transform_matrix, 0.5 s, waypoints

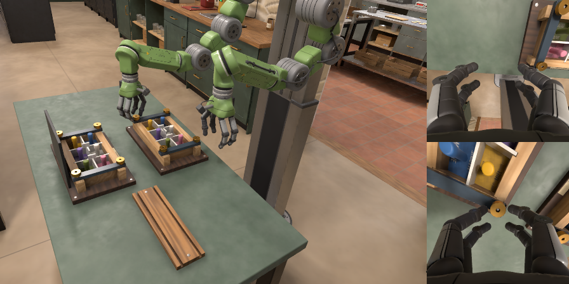R 574 -198 87, 0 0 -100, 90 44 0, 34, tips 18 -25 147, 18 25 146, -18 21 146, -18 -21 146. L 440 199 167, 0 0 -100, 3 -100 0, 69, tips 18 43 147, 18 -43 146, -18 -42 146, -18 42 147. Base. Camera 964 850 697, -51 -66 -55, -82 57 9
right matrix: -0.445 0.896 0.001 0.574 0.896 0.445 0.000 -0.198 0.000 0.001 -1.000 0.087; gripper: 0.034; thumb: 0.018 -0.025 0.147; index: 0.018 0.025 0.146; middle: -0.018 0.021 0.146; ring: -0.018 -0.021 0.146
left matrix: 0.999 0.032 0.002 0.440 0.032 -0.999 0.002 0.199 0.002 -0.002 -1.000 0.167; gripper: 0.069; thumb: 0.018 0.043 0.147; index: 0.018 -0.043 0.146; middle: -0.018 -0.042 0.146; ring: -0.018 0.042 0.147
base: 0.000 0.000 0.000

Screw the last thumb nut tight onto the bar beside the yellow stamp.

right matrix: -0.445 0.896 0.001 0.574 0.896 0.445 0.000 -0.199 0.000 0.001 -1.000 0.098; gripper: 0.035; thumb: 0.018 -0.027 0.147; index: 0.018 0.027 0.146; middle: -0.018 0.027 0.146; ring: -0.018 -0.027 0.147
left matrix: 0.999 0.032 0.001 0.440 0.032 -0.999 0.002 0.199 0.001 -0.002 -1.000 0.167; gripper: 0.070; middle: -0.018 -0.043 0.146; ring: -0.018 0.043 0.147
